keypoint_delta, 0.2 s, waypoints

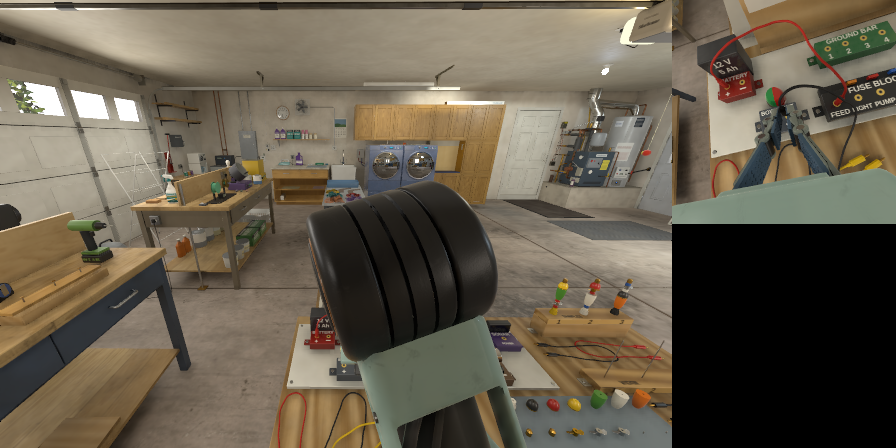R 61 583 514, 1 80 61, 100 0 -2, 10. Base. Camera 683, 0 34 94, 100 0 0

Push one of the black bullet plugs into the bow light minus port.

R501504500511500500490500500 B500500500
